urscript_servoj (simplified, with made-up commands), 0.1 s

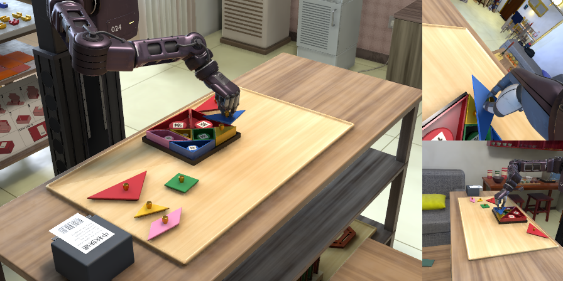R joints 83 34 -95 106 47 -66 69, 537 -38 100, 1 0 -100, 97 23 1, 3, tips 13 27 104, 14 48 106, 6 38 52, -8 35 47, -18 34 43. Torso joints 617. Base. Camera 1377 -1167 838, -54 68 -51, 79 62 -1
servoj([1.4477, 0.5921, -1.6529, 1.8483, 0.8231, -1.1591, 1.1994])
rq_move(246)
set_thumb([0.013, 0.027, 0.104])
set_index([0.014, 0.048, 0.106])
set_middle([0.006, 0.038, 0.052])
set_ring([-0.008, 0.035, 0.047])
set_little([-0.018, 0.034, 0.043])
set_torso([0.617])
set_base([0.000, 0.000, 0.0000])

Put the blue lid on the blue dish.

servoj([1.4300, 0.7702, -1.6414, 1.9636, 0.8070, -1.1806, 1.2259])
rq_move(255)
set_thumb([0.015, 0.040, 0.100])
set_index([0.015, 0.037, 0.102])
set_ring([-0.008, 0.035, 0.048])
set_little([-0.017, 0.034, 0.044])
set_base([0.000, 0.000, -0.0002])
